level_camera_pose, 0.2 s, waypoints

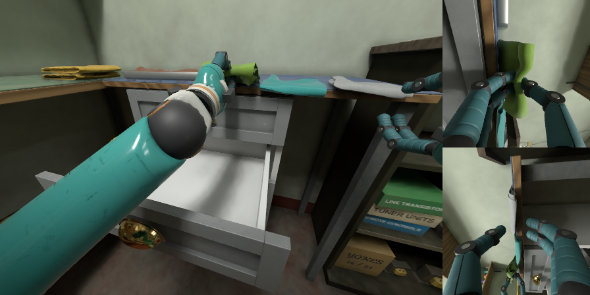R 297 63 258, 12 -7 99, 1 100 7, 34, tips 0 -26 145, 12 25 146, -12 25 146. L 14 25 400, 29 -21 93, -6 -98 -20, 1, tips 0 11 146, 12 -7 147, -12 -6 148. Base. Head 17 29. Camera 875, 0 48 88, 100 0 0
R574516315512493599501600507034t500500500i500500500m500500500 L503506350529479593494402480001t500500500i500500500m500500500 B500500500 E500500

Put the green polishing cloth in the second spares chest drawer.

L501502348529472592492404473000t500482492i500513494m500513494
